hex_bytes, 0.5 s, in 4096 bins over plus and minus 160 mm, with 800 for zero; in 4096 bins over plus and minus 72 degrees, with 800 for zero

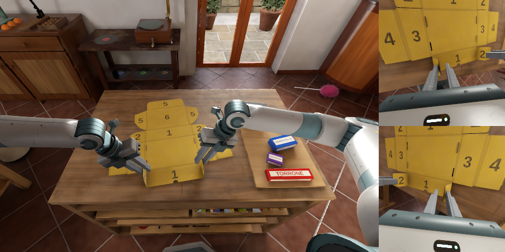R 47 606 346, -37 93 -7, 91 37 16, 26. L -174 606 306, 37 93 6, 91 -37 16, 25. Base. Head -9 49. Camera 687, 0 75 66, 100 0 0

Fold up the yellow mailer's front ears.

7F86B99CB8688057FDCD27F494A9C97957FD7FDCF0800800800800800
